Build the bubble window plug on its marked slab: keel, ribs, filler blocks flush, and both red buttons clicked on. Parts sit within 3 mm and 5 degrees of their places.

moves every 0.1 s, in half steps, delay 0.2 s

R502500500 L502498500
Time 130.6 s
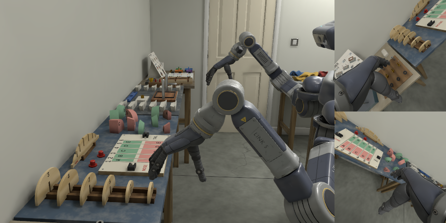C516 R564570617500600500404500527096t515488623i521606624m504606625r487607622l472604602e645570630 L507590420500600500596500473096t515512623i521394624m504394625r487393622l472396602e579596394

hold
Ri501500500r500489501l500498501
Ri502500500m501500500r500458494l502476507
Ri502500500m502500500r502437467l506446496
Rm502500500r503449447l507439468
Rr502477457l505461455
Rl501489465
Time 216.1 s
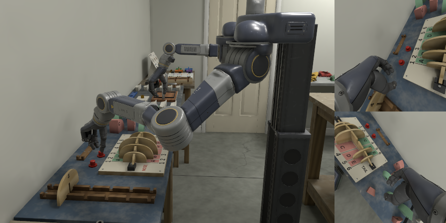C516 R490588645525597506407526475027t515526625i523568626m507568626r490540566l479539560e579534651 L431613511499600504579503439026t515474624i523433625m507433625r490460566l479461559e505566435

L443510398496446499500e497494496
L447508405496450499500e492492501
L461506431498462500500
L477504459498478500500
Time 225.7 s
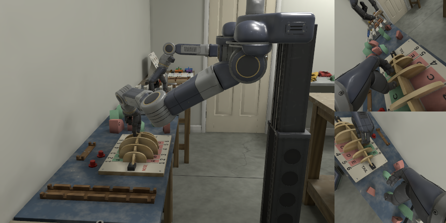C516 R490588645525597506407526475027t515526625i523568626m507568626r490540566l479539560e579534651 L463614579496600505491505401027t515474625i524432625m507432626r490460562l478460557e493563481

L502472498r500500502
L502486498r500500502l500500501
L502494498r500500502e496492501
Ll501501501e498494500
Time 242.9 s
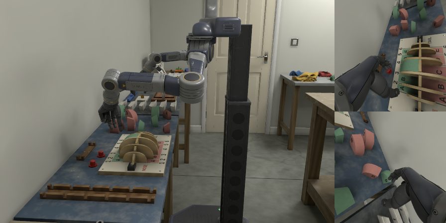C516 R452607712486598514417496444062t515508625i523585626m507585626r490540566l479539560e546555762 L447599547519598493567482428068t515495624i524412626m506412626r490459566l479461559e528552516

R483548432499486516500 L510454436486456498500
R492532461500490510500 L508470460491472497500
R498518484 L503484483496486499500
R499506496498498502500 L502494498498496498500
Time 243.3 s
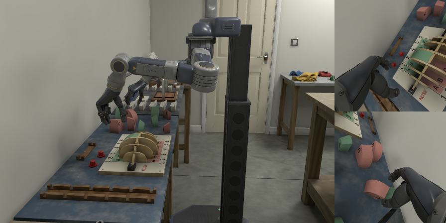C516 R447616697474596512425488435062t515508625i523585626m507585626r490540566l479539560e541567756 L449589533523597489586475456068t515495624i524412626m506412626r490459566l479461559e534543513

R500502500
L502500502
hold
hold
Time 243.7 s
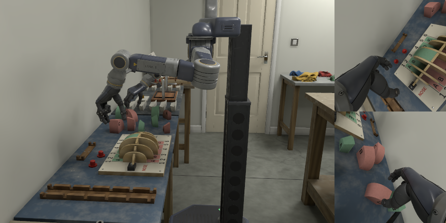C516 R447618696472596511427486434062t515508625i523585626m507585626r490540566l479539560e541568756 L449588532524596489588474460068t515495624i524412626m506412626r490459566l479461559e534542513

hold
hold
R503500504
R503500506 L501498504
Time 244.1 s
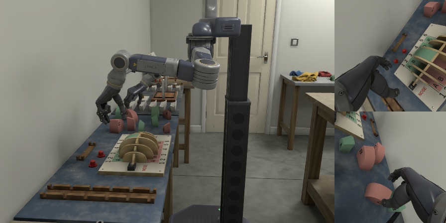C516 R447618696472596511426486434062t515508625i523585626m507585626r490540566l479539560e541568756 L449588532524596489588474459068t515495624i524412626m506412626r490459566l479461559e534542513

hold
L502498502
hold
hold
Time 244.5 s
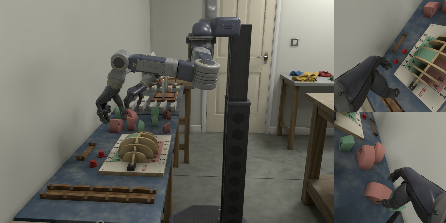C516 R447618696472596511426486434062t515508625i523585626m507585626r490540566l479539560e541567756 L448588532524596489587474459068t515495624i524412626m506412626r490459566l479461559e534542513

R500506500
R500514500
R502528502
R502542502
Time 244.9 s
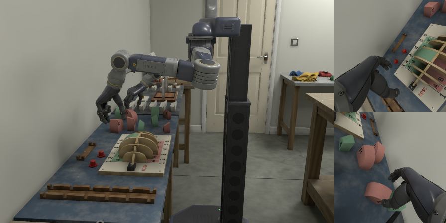C516 R447620696472596511426486434062t515508625i523585626m507585626r490540566l479539560e541568756 L449588532524596489587474459068t515495624i524412626m506412626r490459566l479461559e534542513

R500548502
R502546502
R502532502
R500520500
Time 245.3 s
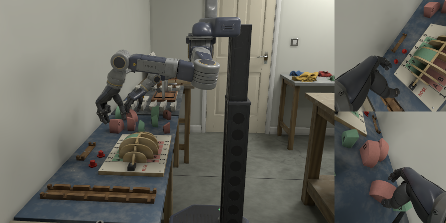C516 R446628696472596511426486434062t515508625i523585626m507585626r490540566l479539560e542572753 L449588532524596489587474459068t515495624i524412626m506412626r490459566l479461559e534542513

hold
R502502500
hold
R502498502500502500500
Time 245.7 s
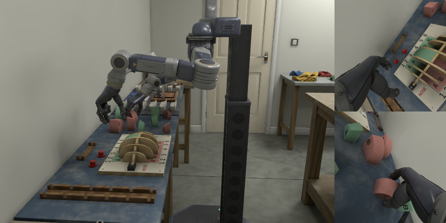C516 R446632696472596511426486434062t515508625i523585626m507585626r490540566l479539560e542573752 L449588532524596489587474459068t515495624i524412626m506412626r490459566l479461559e534542513

R502498502
hold
Rt500504500i500498500m500495500
Rt500505500i500497500
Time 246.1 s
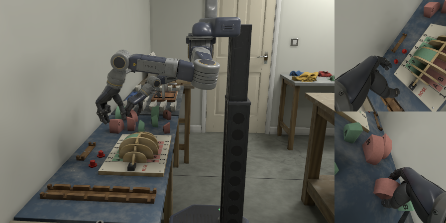C516 R446632696473596511426486434062t515508625i523585626m507585626r490540566l479539560e542573752 L449588532524596489587474459068t515495624i524412626m506412626r490459566l479461559e534542513

Ri500496500m500494500
Rt500504500i500496500m500494500
Rt500504500i500496500m500494500
Rt500504500i500495500m500494500
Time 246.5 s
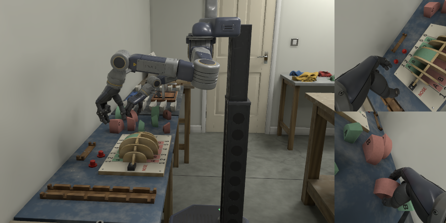C516 R446632696473596511426486434053t515512625i523582626m507579626r490540566l479539560e542573752 L449588532524596489587474459068t515495624i524412626m506412626r490459566l479461559e534542513

Rt500504500i500495500m500494500
Rt500499500i500494500m500499500
Ri500494500m500499499
Ri500494500
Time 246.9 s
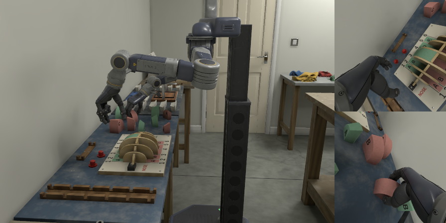C516 R446632696473596511426486434044t515515625i523576626m507574626r490540566l479539560e542573752 L449588532524596489587474459068t515495624i524412626m506412626r490459566l479461559e534542513

Rt500504499i500498499m499497499
Rt501510499i500498499m499495499r500500499l500500499
Rt501514498i500496498m500493498r500500497l500500497
Rl501500497
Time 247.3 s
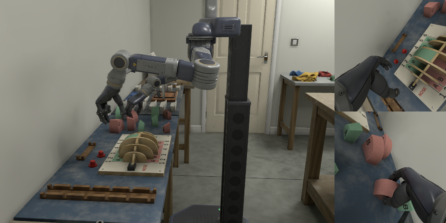C516 R446632696473596511426486434043t515514624i524572626m506573625r490540566l479539560e542573752 L449588532524596489587474459068t515495624i524412626m506412626r490459566l479461559e534542513

R504498497t501513498i499494499r500500497
R508488487500496500500r500500497l501501498
R515472469500492500500l500500498
R525450441500488500500r500500497l500500498
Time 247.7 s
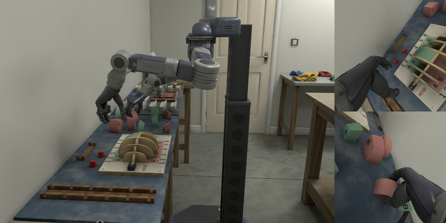C516 R447632696473596511426486434042t515516624i524572625m507572625r490540563l479539557e542573752 L449588532524596489587474459068t515495624i524412626m506412626r490459566l479461559e534542513

R535430415500484500500r500500497l500500498
R543424400500480500500
R546430394500478500500r500501497l500501498
R546452394500478500500
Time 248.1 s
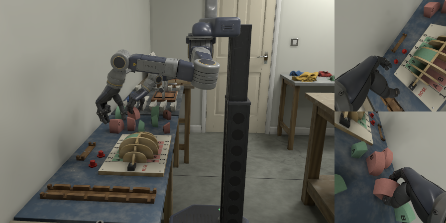C516 R452620681472596508433487427042t515516624i523572625m507572625r490540559l479540554e538575751 L449588532524596489587474459068t515495624i524412626m506412626r490459566l479461559e534542513

R546472394498478500500
R546486394498476500500m499493498r499501499l500501499
R546492394500476500500
R548494393500478500500
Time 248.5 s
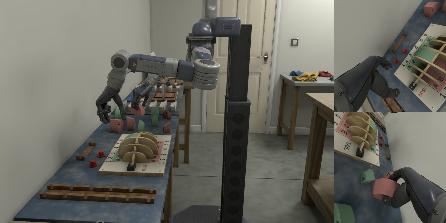C516 R462611657471596503447486416042t515516624i523572625m507572625r490541557l479541552e526580743 L448588532524596489587474459068t515495624i524412626m506412626r490459566l479461559e534542513

R548496393498478500500r500502499e443524434
R546496394498478500500e442518428
R546494394500478500500
R546496394500476500500
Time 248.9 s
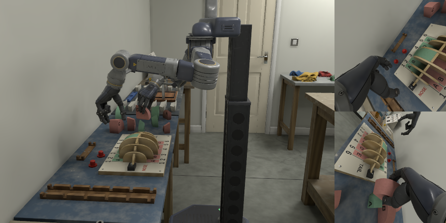C516 R473610630471596497464486408041t515516624i523572625m506572625r490543556l478542551e514586728 L449588532524596489587474459068t515495624i524412626m506412626r490459566l479461559e534542513

R546496394498476502500
R548494393498478500500e446492413
R548494393498478500500e445484411
R545494398498478500500e452478412
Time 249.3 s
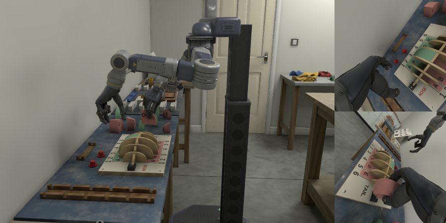C516 R481609609472596494478487403041t515516624i523572625m506572625r490543556l478542551e502587709 L448588532524596489587474459068t515495624i524412626m506412626r490459566l479461559e534542513

R540494409498480500500
R528494435498486500500t499512498l500500499
R518496461498490500500
R509496482
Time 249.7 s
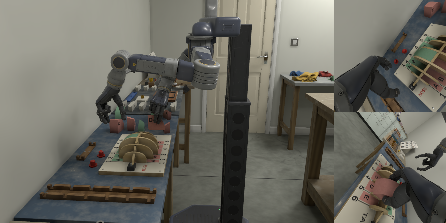C516 R490609587474596490493487401041t515516624i523572625m506572625r490543556l478542551e493582692 L448588532524596489587474459068t515495624i524412626m506412626r490459566l479461559e534542513

R505498495
hold
hold
hold
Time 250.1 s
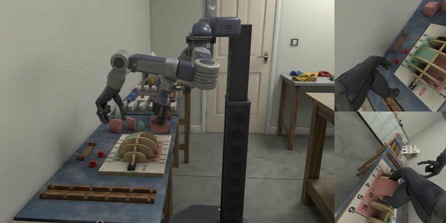C516 R491608583474596488496487401042t514516624i523572625m506572625r490543556l478542551e493582690 L449588532524596489587474459068t515495624i524412626m506412626r490459566l479461559e534542513

R502504500500502502500
R502510498501502504500
R504520497501502504500
R504526497
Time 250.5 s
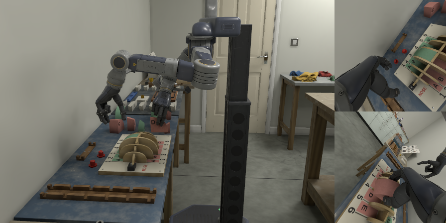C516 R491609583473596489495487401042t514515624i523572625m506572625r490543556l478542551e493582689 L448588532524596489587474459068t515495624i524412626m506412626r490459566l479461559e534542513

R502532498
R502534500
R502538502
R502540502e509510507
